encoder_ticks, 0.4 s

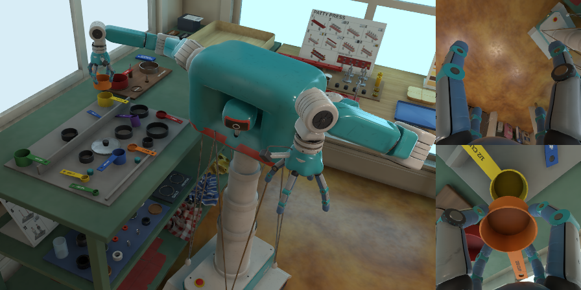R joints -48 58 62 87 73 -101 29, 46 -753 116, 1 0 -100, 31 -95 0, 72, tips 0 -43 123, 43 0 123, 0 43 123, -43 0 123. L joints 88 80 -54 98 -72 113 -47, 421 370 366, 1 0 -100, 1 -100 0, 126, tips 0 73 123, 73 0 123, 0 -73 123, -73 0 123. Torso joints 475. Base. Camera 1117 613 987, -68 -45 -58, -60 80 7
1501,2709,2754,3039,2883,894,2381,72,0,-43,123,43,0,123,0,43,123,-43,0,123,3054,2959,1434,3158,1234,3329,1516,126,0,73,123,73,0,123,0,-73,123,-73,0,123,475,0,0,2048

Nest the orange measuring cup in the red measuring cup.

1483,2669,2817,2980,2847,881,2593,58,0,-34,121,30,0,121,-2,29,121,-29,0,121,3054,2959,1434,3158,1234,3329,1516,126,0,73,123,73,0,123,0,-73,123,-73,0,123,475,0,0,2048
